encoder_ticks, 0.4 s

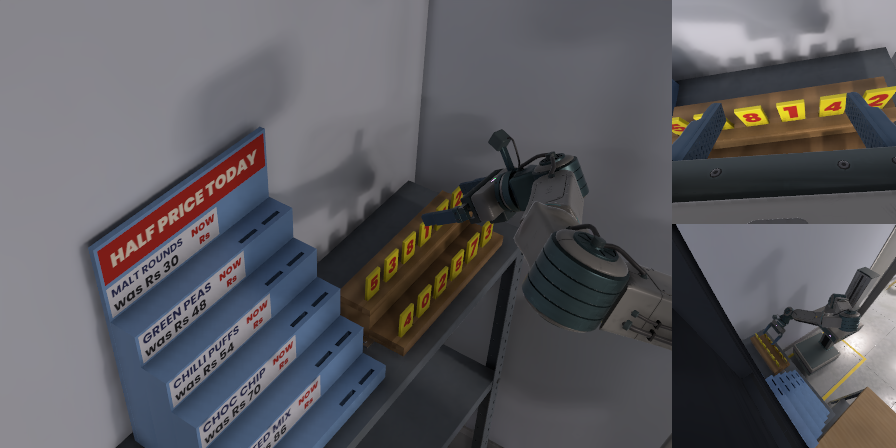R joints -53 65 -81 122 -48 -64 -93, 658 -3 178, 81 11 -58, 9 -99 -7, 110. Torso joints 533. Camera 2 970 1121, 52 -55 -65, -72 -69 0
1446,2790,1128,3437,1506,1317,993,110,533

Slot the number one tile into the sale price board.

1437,2808,1111,3436,1492,1310,973,110,533
